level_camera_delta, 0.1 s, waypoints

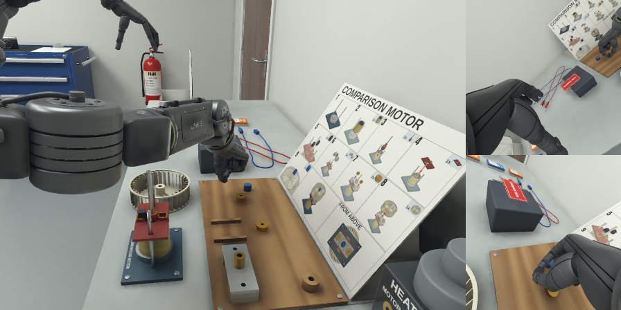R -8 355 694, -12 99 11, 66 0 75, 1, tips 13 30 104, 13 50 105, 6 37 56, -8 34 51, -18 33 46. L -262 97 953, 0 100 0, -99 0 -16, 81, tips 13 10 103, 18 -89 104, 3 -90 105, -11 -90 102, -24 -88 86. Base. Camera 1266, 1 40 92, 100 -4 0

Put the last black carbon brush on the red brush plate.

R457454412501460501499t501508497i501492498m500501496r500501497l500501497 L500500499500500500500 B500500500
